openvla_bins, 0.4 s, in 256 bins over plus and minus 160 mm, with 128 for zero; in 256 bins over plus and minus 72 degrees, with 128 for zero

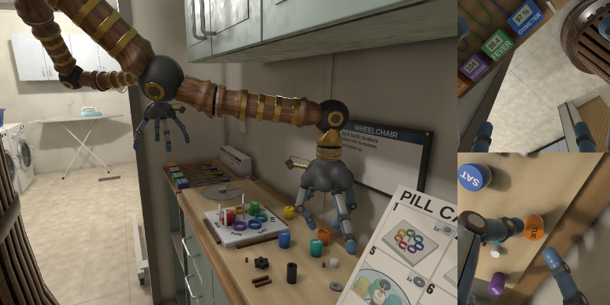R 255 187 741, 3 97 25, 100 -4 5, 42, tips 0 -31 179, 141 0 162, 0 31 179, -145 0 158. L -286 -42 1204, 3 97 25, 43 22 -88, 195, tips 0 110 179, 110 0 179, 0 -110 179, -110 0 179. Base. Camera 457, -3 -97 -25

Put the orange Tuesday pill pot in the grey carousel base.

128 130 129 128 128 128 55 128 128 128 128 128 128 128 128 128 128 128 128 128 128 128 128 128 128 255 128 128 128 128 128 128 128 128 128 128 128 128 128 128 128
